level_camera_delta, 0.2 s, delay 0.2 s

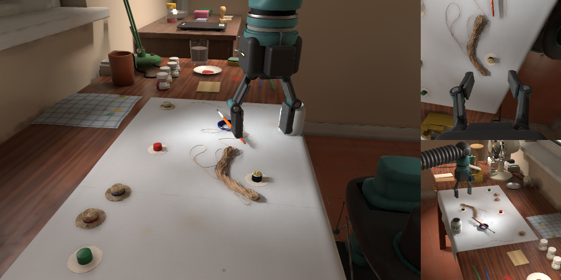R 80 204 421, 0 100 0, 98 0 19, 64. Camera 302, 0 48 88, 100 -1 0

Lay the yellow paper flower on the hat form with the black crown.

R500470500500500500531
